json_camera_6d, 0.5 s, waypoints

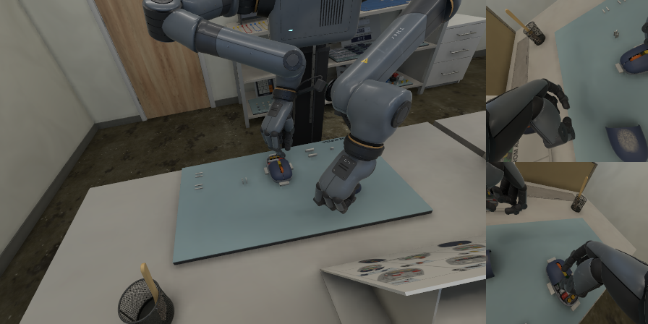R 121 -39 683, 32 74 59, -73 59 -35, 2, tips 17 36 123, 25 67 125, 6 43 75, -13 40 66. L 218 80 526, 43 58 69, 78 -63 5, 6, tips 17 -30 107, 25 -62 109, 6 -44 75, -13 -40 66. Base. Camera 1259, -14 -76 -63
{"right": {"position": [0.121, -0.039, 0.683], "rotation": [0.609, 0.321, -0.726, -0.727, 0.593, -0.347], "gripper": 0.002, "thumb": [0.017, 0.036, 0.123], "index": [0.025, 0.067, 0.125], "middle": [0.006, 0.043, 0.075], "ring": [-0.013, 0.040, 0.066]}, "left": {"position": [0.218, 0.080, 0.526], "rotation": [-0.465, -0.512, 0.722, 0.775, -0.630, 0.053], "gripper": 0.006, "thumb": [0.017, -0.030, 0.107], "index": [0.025, -0.062, 0.109], "middle": [0.006, -0.044, 0.075], "ring": [-0.013, -0.040, 0.066]}, "base": [0.000, 0.000, 0.000]}

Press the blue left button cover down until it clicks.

{"right": {"position": [0.116, -0.032, 0.686], "rotation": [0.954, 0.028, -0.297, -0.239, 0.666, -0.707], "gripper": 0.002, "thumb": [0.016, 0.036, 0.123], "index": [0.025, 0.066, 0.125], "middle": [0.006, 0.044, 0.074], "ring": [-0.013, 0.040, 0.066]}, "left": {"position": [0.218, 0.080, 0.526], "rotation": [-0.465, -0.512, 0.722, 0.775, -0.630, 0.053], "gripper": 0.007, "thumb": [0.016, -0.030, 0.107], "index": [0.025, -0.062, 0.109], "middle": [0.006, -0.044, 0.074], "ring": [-0.013, -0.040, 0.066]}, "base": [0.000, 0.000, 0.000]}
